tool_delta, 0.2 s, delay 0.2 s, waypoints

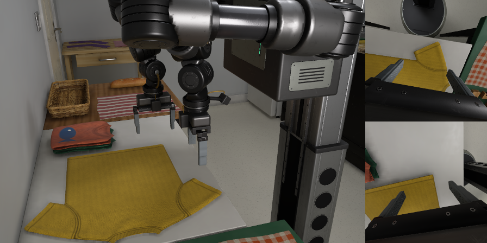R -103 492 1086, 0 100 0, 96 0 27, 110. L 31 443 827, 1 100 1, 20 1 -98, 110. Base. Camera 574, -1 40 92, 100 2 0

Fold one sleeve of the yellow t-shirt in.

R500500500 L507511525500499434500 B500500500
